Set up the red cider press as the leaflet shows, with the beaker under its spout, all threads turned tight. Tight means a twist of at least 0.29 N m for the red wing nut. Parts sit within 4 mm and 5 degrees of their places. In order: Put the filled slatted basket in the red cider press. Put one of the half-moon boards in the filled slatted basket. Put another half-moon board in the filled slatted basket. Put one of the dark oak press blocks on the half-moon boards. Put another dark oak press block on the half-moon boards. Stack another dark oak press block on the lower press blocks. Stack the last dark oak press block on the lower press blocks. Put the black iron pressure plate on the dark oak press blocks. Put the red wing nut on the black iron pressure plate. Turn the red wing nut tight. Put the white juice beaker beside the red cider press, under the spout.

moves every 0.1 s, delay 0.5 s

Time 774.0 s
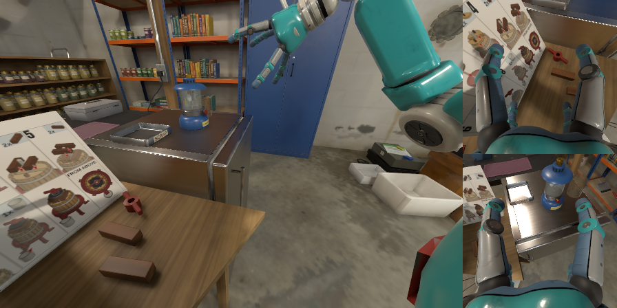C530 R513499362432557546573558536126t500428623i573500623m500589614r411500614e594520315 L406543280493557582568442546126t500573623i573500623m500428623r427500623e444553188 E464530

R500499500 L500500499500500500500e460494477
Le460491479
L500500499e460487481
Le460484483
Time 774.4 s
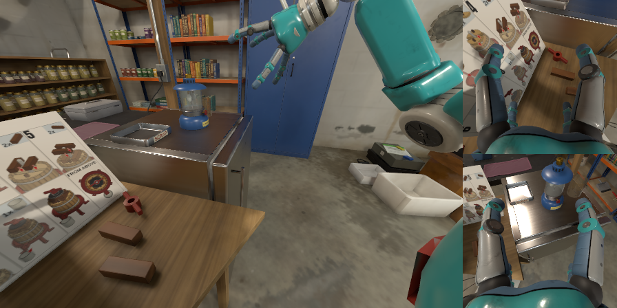C530 R513499362432557546573558536126t500428623i573500623m500589614r411500614e594520315 L406543280493557582568443546126t500573623i573500623m500428623r427500623e438552184 E464530

L500499499500500500500e461481485
L500499499e462479488
L499499499500499500500e463477490
Le465475492
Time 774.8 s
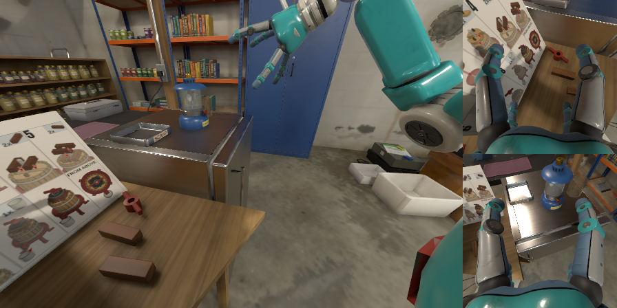C530 R513499362432557546573558536126t500428623i573500623m500589614r411500614e594520315 L406543280493557582568442546126t500573623i573500623m500428623r427500623e420548175 E464530

L500499499e467473494
L500500499e469472497
L499499499e474474499
L499499499e485484500
